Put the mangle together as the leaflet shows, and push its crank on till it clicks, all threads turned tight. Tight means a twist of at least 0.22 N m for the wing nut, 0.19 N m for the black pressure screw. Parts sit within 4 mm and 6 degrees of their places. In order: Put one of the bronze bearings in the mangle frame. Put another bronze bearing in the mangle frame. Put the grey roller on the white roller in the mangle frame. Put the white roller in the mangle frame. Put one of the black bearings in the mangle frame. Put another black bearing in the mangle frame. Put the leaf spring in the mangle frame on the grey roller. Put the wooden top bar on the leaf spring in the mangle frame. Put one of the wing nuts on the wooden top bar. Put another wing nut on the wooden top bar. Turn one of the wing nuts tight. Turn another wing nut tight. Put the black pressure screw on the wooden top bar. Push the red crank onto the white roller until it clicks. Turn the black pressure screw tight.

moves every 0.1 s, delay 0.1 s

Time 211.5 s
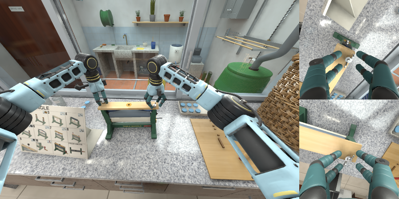C540 R507597354500600501586500550032t519475631i519524631m481524631r481476631e562560303 L431596361500600500436500577033t519524631i519475631m481476631r481525631e402552290

R502500499500425499500 L501499498499425500500
R501499498500425500500 L501500498499425500500
R501499498500425500500 L501499498500425500500
R501499498500424500500 L501499499500424500500e503500502
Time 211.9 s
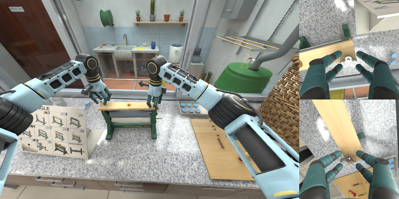C540 R507597354500600501509499600032t519475631i519524631m481524631r481476631e562560303 L431597361501600500400501492033t519524631i519475631m481476631r481525631e402553290

R502499499500424499500e499495500 L501499499500424500500
R502499499501425499500t500504500i500496500m500495500r500505500 L501499499499424500500t500496500i500505500m500505500r500495500
R501499499500425499500 L501499498499425500500
R501500498500427499500t500504500m500495500 L501499498499426500500t500496500i500505500m500505500
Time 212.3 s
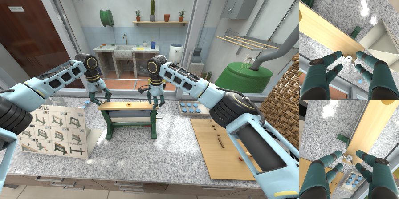C540 R507597354500600501432499573026t519479631i519521631m481521631r481479631e563558303 L431597361501600500440500420026t519521631i519479631m481479631r481521631e403552291

R501499498500435500500t500504500i500496500m500495500r500505500 L501499498500432500500t500496500i500505500m500505500r500495500
R501499498500448500500t500504500i500496500m500495500r500505500e499496501 L501499498500440500500t500496500i500505500m500505500r500495500
R501499498500467500500t500504500m500495500 L501499498500458500500t500496500i500505500m500505500
R501500499500483500500t500504500i500496500m500495500r500505500 L501499498500476500500t500496500i500505500m500505500r500495500
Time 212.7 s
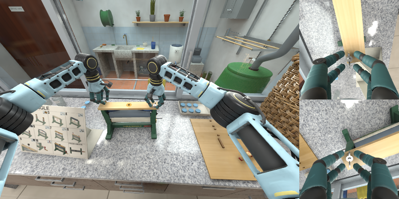C540 R507597354500600501404499529019t519483631i519518631m481516631r481484631e563558303 L431597361501600500495500400017t519517631i519484631m481484631r481517631e403553290

R501500498t500504500i500496500m500495500r500504500 Lt500496500i500505500m500505500r500495500
Rt500504500m500495500r500504500 Lt500496500i500505500m500505500
Rt500504500i500496500m500495500r500505500 Lt500496500i500505500m500505500r500495500
Rt500504500i500496500m500495500 Lt500496500i500505500m500505500r500495500
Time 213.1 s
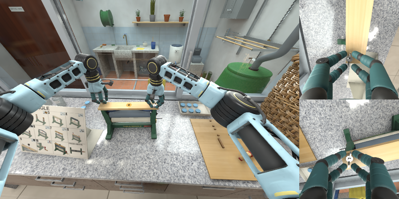C540 R507597354500600501403499523011t519487631i519514631m481511631r481488631e563557303 L431597361501600500503500400007t519512631i519489631m481489631r481512631e402553290

Rt500504500m500495500r500505500 Lt500496500i500505500m500500499
R501499499500501500500t500504500i500499500m500495500r500499500 Lt500501500i500505500m500499499r500495500
R501500499500508500500t500504500i500501500m500496500r500499500 L501499499500505501500i500504500r500495500
R501500499500519500500t500504500m500500499 L501500499500512501500t500494498i500508496m500509497r500492497
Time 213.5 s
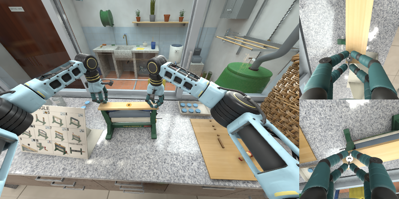C540 R507597354500600501403499525004t519492631i519512631m481507632r481489631e563557303 L431597361501600500502500400003t519512631i519493632m481488631r481507631e403553291

R501500498500538500500t500502500i500499500m500498499r500502499 L501500499500529500500t500481491i500527483m500528485r500475484e503497501
R502500498500555501500t500508496i500485494m500484492r500516493 L501500498500547500500t500471482i500539467m500541469r500462468
R501500498500567501500t500519488i500468481m500466477r500533479 L501499498501562500500t500470478i500542459m500542463r500459460
R501499499500572501500t500528478i500458465m500456460r500543463e498502500 L501499498501570500500t500471480m500541464r500459461
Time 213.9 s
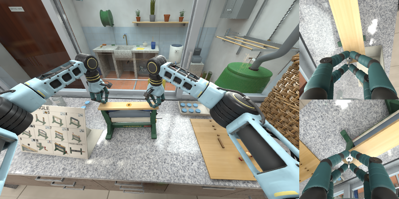C540 R507597354500600501428499570000t519495630i519509630m481506631r481492630e563558303 L431597361500600500460500408000t519508629i519495631m481493630r481505630e402552290

R501499499500574500500t500528479m500456459r500542463 L501499498500574500500
R501499499500575501500m500457459 L501498498500575500500
R501499499500573501500i500461467 L500499498500575500500i500541461e503499502
R501499499500569501500m500458460 L500499498500573500500
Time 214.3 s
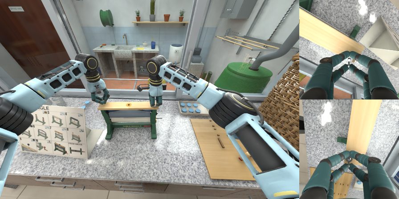C540 R507597354500600501503499600000t519495629i519507629m481505631r481492630e562559303 L431597362501600500405501468000t519507629i519495631m481493630r481505630e402553290

R501498499500559501500 L500498497500566500500
R501498499501549501500 L500498497500557500500
R501498499501541501500 L500498497500547500500
R501498499501534501500e499498501 L499498497500540500500
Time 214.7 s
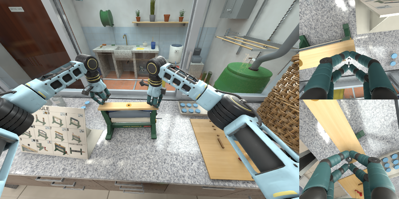C540 R507598354500600501559499581000t519494629i519507629m481505631r481492630e562561303 L431597361501600500406501534000t519507629i519495631m481493630r481505630e402554290

R501498500500526501500i500463468 L499498498500531500500e503497501
R501498500500517500500 L499498498500524500500
L499498498501515500500
Lt500474482i500542460r500459462
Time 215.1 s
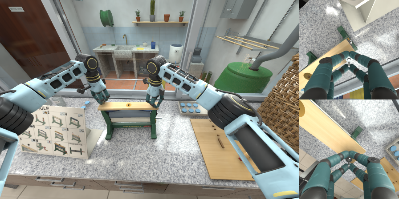C540 R507597354500600500575500566000t518493630i519506629m481505631r481493630e561560303 L431597362501600500420501560000t519506629i519494631m481494630r481506630e402553291

Ri500464469m500457459
R501498500501502501500
hold
hold
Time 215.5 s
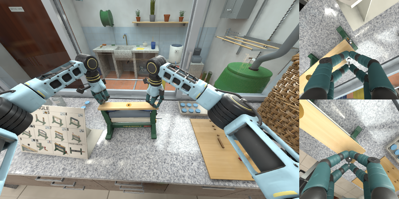C540 R507597354500600500576500565000t518493630i519506629m481506631r481493630e562560303 L431597362501600500422501562000t519506629i519494631m481494630r481506631e402553290

hold
Rt500523485i500471479m500464472r500533475 Lt500480488i500536473m500532476r500466474
R501497500t500508496i500489495m500486493r500513494 L499497498t500493497i500514493m500513494r500487493
Rt500499500i500501500m500501500r500499500 Lt500501500i500499500m500499500r500501500
Rt500497500i500503500m500503500r500497500 Lt500503500i500497500m500497500r500503500
Rt500496500i500505500m500505500r500495500 Lt500505500i500496500m500495500r500504500
R501498499t500491500i500512501m500513499r500490500 L499498498t500512501i500489499m500490500r500511500
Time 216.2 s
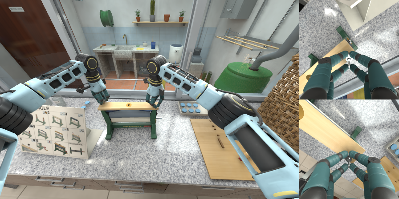C540 R507597354500600501577500564004t518489630i519508629m481509631r481489631e562560303 L431597362501600500422501563004t519509629i519489632m481490630r481510631e402552290

R501495498t500489500i500510501r500490500 L500495498t500509501i500488499m500489500
R502492497t500493501m500508500r500493500 L501491497500499500500t500506501i500491499m500493500r500507500
R507487494502499500500t500498501i500503501r500497500 L503486494500495500500t500502501i500497500m500497501r500503500
R514484489503498501500e519493499 L504482491501489500500i500501500
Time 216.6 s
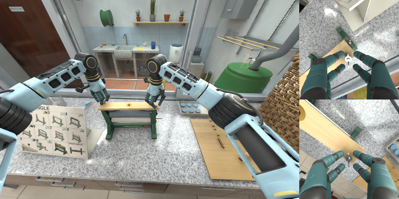C540 R507595354500600501577500564022t518480631i519518630m481519631r481481631e563559303 L431595361501600500422501562022t519518630i519480631m481481630r481519631e402552290

R524483481505498502500e538491496 L507478485502481499500
R534485472506497502500i500501500e554488489 L510476478503472498500
R545490463508496503500e567494482 L513478471504463497500
R553496456509495503500e575501472 L515482466505455496500t500506500i500494500m500494500r500506500
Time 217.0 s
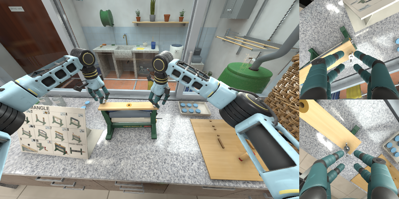C540 R514590348498600508575497566022t518481631i519519631m481519631r481481631e579556300 L433589357502600503410500543022t519519631i519481631m481481631r481519631e398550286

R556504454510494504500 L516485463505450494500t500509500i500491500m500491500r500509500
R556513454510494503500 L516490462504448492500
R551525458511494503500 L515497464503447491500e479501478
R546536463511495503500 L513505467503447490500
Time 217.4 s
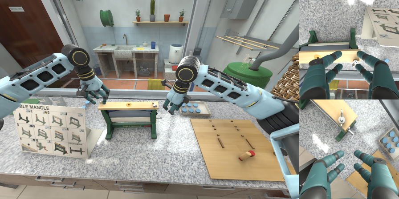C540 R531592335493598520571491570022t518481631i519519631m481519631r481481631e603559287 L437584346504599511401505490038t519527631i519473631m481474631r481526631e390550280

R539548468511495503500 L512514470503447489500
R533554472511495503500 L511522472502447488500
R526553476510495502500 L510529475502447487500
R521546480508495501500 L509534476502447486500
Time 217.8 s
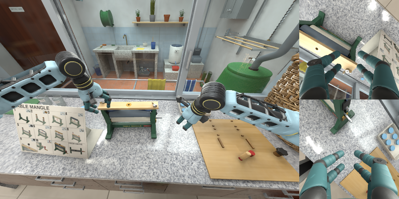C540 R544607326488594533568484572022t518481631i519519631m481519631r481481631e617565268 L441588337507598519425518437040t519528631i519472631m481472631r481528631e384552273

R515535485506496501500 L509536477502448485500
R511524489 L509536477501448484500
R506513494502499501500 L509536477501449483500e489510480
R503506497 L508536477501449482500
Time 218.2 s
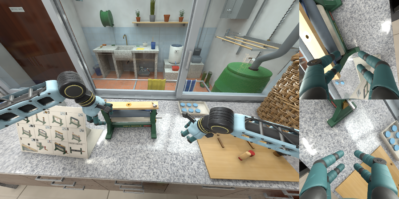C540 R549619321485591538565480573022t518481631i519519631m481519631r481481631e621566259 L445602329510596527484528405040t519528631i519472631m481472631r481528631e380557267

R501502498501500500500 L508536478501450481500
L508535478500451480500
L508531480500457482500
L507526482500463484500
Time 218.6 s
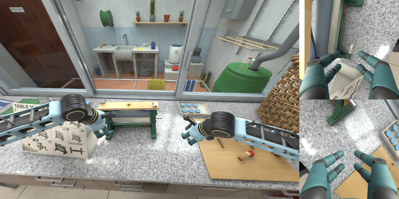C540 R549620321485591539565479573022t518481631i519519631m481519631r481481631e622566259 L447614323513593534541526413040t519528631i519472631m481472631r481528631e377561261

L506519486500472488500
L504513490500480491500
L502507494
L501504497500495497500
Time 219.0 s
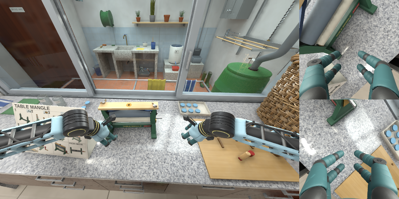C540 R549620321485591539565479573022t518481631i519519631m481519631r481481631e622566259 L449619320514592538564521426040t519528631i519472631m481472631r481528631e376563259

L500501498
hold
hold
hold
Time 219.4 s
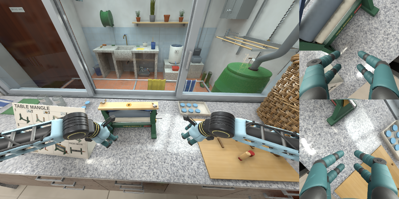C540 R549620321485591539565479573022t518481631i519519631m481519631r481481631e622566259 L449619319515591538566519428040t519528631i519472631m481472631r481528631e376563259

hold
hold
R499500499 L499500500
hold
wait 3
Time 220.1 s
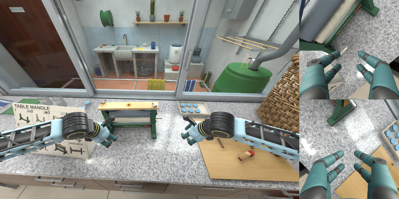C540 R549620321485591539565479573022t518481631i519519631m481519631r481481631e622566259 L449619320515591538566519428040t519528631i519472631m481472631r481528631e376563258

B499494496
B496483489
B493471482
B491461476
